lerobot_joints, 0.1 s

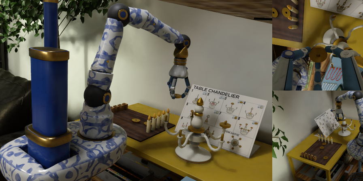R joints -5 10 -32 105 6 67 80, 426 -154 270, 0 1 -100, -32 -95 -1, 46, tips 0 -29 146, 28 15 146, -28 17 146. Torso joints 508. Base. Camera -631 -772 582, 75 62 -25, 65 -76 7
{"j1.pos": -5.4, "j2.pos": 9.9, "j3.pos": -31.9, "j4.pos": 104.9, "j5.pos": 6.1, "j6.pos": 66.9, "j7.pos": 80.0, "grip.pos": 32, "thumb_x.pos": 0.0, "thumb_y.pos": -29.0, "thumb_z.pos": 146.3, "index_x.pos": 27.7, "index_y.pos": 15.3, "index_z.pos": 146.3, "middle_x.pos": -27.6, "middle_y.pos": 16.6, "middle_z.pos": 146.2, "t1.pos": 508.4, "forward.pos": 0.0, "left.pos": 0.0, "turn_left.pos": 0.0}

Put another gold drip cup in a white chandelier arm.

{"j1.pos": -2.1, "j2.pos": 8.4, "j3.pos": -35.3, "j4.pos": 103.5, "j5.pos": 5.6, "j6.pos": 69.7, "j7.pos": 83.1, "grip.pos": 22, "thumb_x.pos": 0.0, "thumb_y.pos": -18.7, "thumb_z.pos": 143.0, "index_x.pos": 14.2, "index_y.pos": 7.0, "index_z.pos": 141.3, "middle_x.pos": -13.3, "middle_y.pos": 9.2, "middle_z.pos": 141.3, "t1.pos": 508.4, "forward.pos": -0.1, "left.pos": 0.2, "turn_left.pos": 0.0}
